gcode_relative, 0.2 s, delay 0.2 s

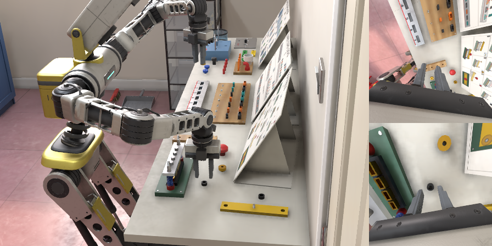R 445 -129 42, 0 0 -100, 100 2 0, 36. L 371 291 289, 0 0 -100, 88 -48 0, 23. Base. Camera 709 -1606 986, -19 87 -45, 98 19 -5

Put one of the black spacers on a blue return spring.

T1 G91 G1 X0.0 Y0.0 Z-6.4 A0.0 B0.0 C0.0 S35.3
